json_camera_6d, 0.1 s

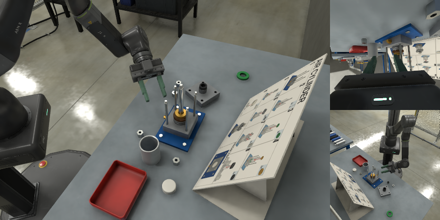R -32 -48 798, 32 92 -22, 94 -28 19, 49. Base. Camera 660, -4 -65 -76
{"arm": {"position": [-0.032, -0.048, 0.798], "rotation": [-0.114, 0.267, 0.957, 0.941, -0.280, 0.190], "gripper": 0.049}, "base": [0.000, 0.000, 0.000]}

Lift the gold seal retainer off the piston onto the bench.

{"arm": {"position": [-0.004, -0.053, 0.803], "rotation": [-0.114, 0.265, 0.957, 0.941, -0.279, 0.189], "gripper": 0.049}, "base": [0.000, 0.000, 0.000]}
